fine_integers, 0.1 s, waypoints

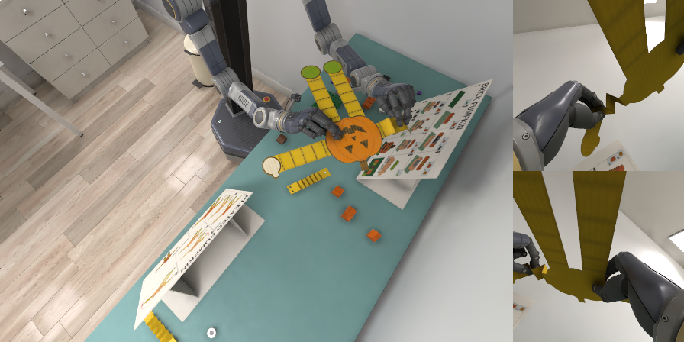R 701 -41 336, 90 42 -7, 8 0 100, 0, tips 15 40 124, 24 50 126, 6 50 125, -10 41 59, -20 38 54. L 751 138 325, 96 -21 -17, -15 10 -98, 0, tips 14 -44 123, 23 -52 125, 5 -52 124, -10 -41 57, -21 -40 52. Base. Camera 910 -362 920, -35 14 -93, 47 88 -4
70062,-4077,33644,10477,15765,15017,0,1497,4015,12365,2385,4989,12559,596,5034,12471,-957,4061,5918,-2048,3806,5399,75102,13817,32525,-11512,15355,-12205,0,1430,-4434,12336,2275,-5228,12513,503,-5222,12426,-962,-4098,5724,-2133,-4002,5213,0,0,0

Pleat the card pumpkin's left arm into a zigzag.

70028,-4077,33687,10474,15760,15013,0,1908,7079,10758,1900,3434,11782,511,3679,11628,-997,4017,5915,-1992,3797,5399,75036,13459,32624,-11058,15592,-11862,0,1885,-6415,11441,2102,-4215,12046,503,-4252,11861,-1062,-4181,5647,-2127,-4081,5125,-16,38,5
